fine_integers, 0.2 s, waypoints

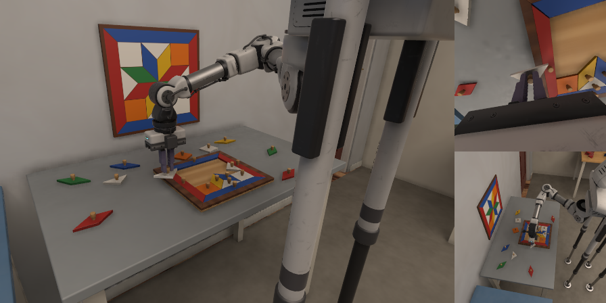R 608 150 82, 0 0 -100, -3 -100 0, 12. Base. Camera -80 493 449, 70 -60 -38, -64 -77 3
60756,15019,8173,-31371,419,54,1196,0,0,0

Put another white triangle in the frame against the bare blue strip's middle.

63709,8643,8673,-31389,694,325,0,-1,2,1
